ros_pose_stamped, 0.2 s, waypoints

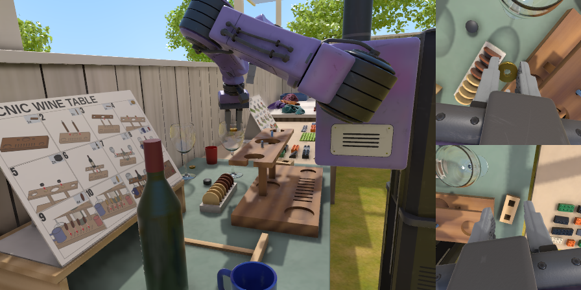R 404 -400 1127, 20 6 -98, 26 -97 0, 40. L 406 -154 981, 13 -24 -96, -90 -44 -1, 25. Base. Camera 113 773 1153, 35 -91 -24, -94 -34 -5
right_pose: {position: {x: 0.4037, y: -0.3996, z: 1.1265}, orientation: {x: -0.986, y: -0.131, z: -0.102, w: 0.015}}
right_gripper: {position: 0.0401}
left_pose: {position: {x: 0.4057, y: -0.1541, z: 0.9812}, orientation: {x: 0.841, y: -0.524, z: 0.118, w: 0.070}}
left_gripper: {position: 0.0251}
base: {forward: 0.0000, left: 0.0000, turn_left: 0.000}

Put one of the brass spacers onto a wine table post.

right_pose: {position: {x: 0.4036, y: -0.3995, z: 1.1265}, orientation: {x: -0.986, y: -0.131, z: -0.103, w: 0.015}}
left_pose: {position: {x: 0.3486, y: -0.1698, z: 1.0206}, orientation: {x: 0.806, y: -0.576, z: 0.110, w: 0.079}}
left_gripper: {position: 0.0000}
base: {forward: -0.0001, left: 0.0000, turn_left: 0.000}
